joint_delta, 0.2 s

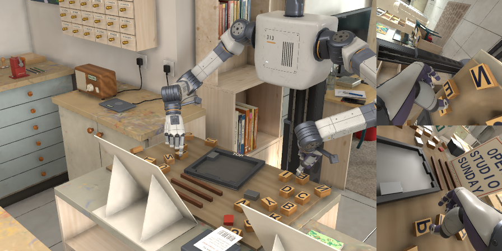R joints 26 39 -33 103 57 -67 -18, 526 -178 64, -1 -1 -100, 63 77 -1, 33, tips 15 13 124, 15 80 125, 6 43 74, -10 40 65, -22 40 58. L joints 59 63 -86 105 110 -88 -150, 341 261 65, 0 -38 -93, 100 0 -1, 33, tips 15 -14 124, 15 -80 125, 6 -44 74, -10 -40 66, -21 -40 60. Torso joints 825. Base. Camera 1596 930 825, -65 -65 -39, -70 72 -2

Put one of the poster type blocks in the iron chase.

R566495495376634472287499t500501500i500501500m500500501l501500501 L500500500500500501500501t500500500i500500500m500500500r500500500l500500500 B500500500
